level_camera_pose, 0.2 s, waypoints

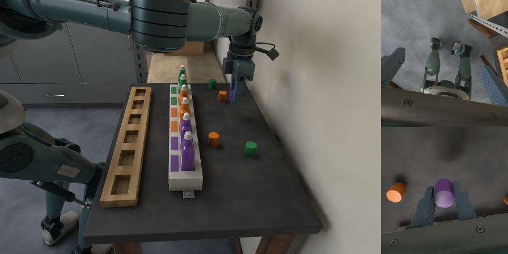R 143 345 618, 0 100 0, 12 0 -99, 27. L -421 -19 1007, 0 100 0, 83 0 -56, 110. Base. Camera 420, 2 60 80, 100 -3 0
R536586404500600500512500401027 L395495502500600500583500444110 B500500500

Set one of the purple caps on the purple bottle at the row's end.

R531577397500600500516500401019
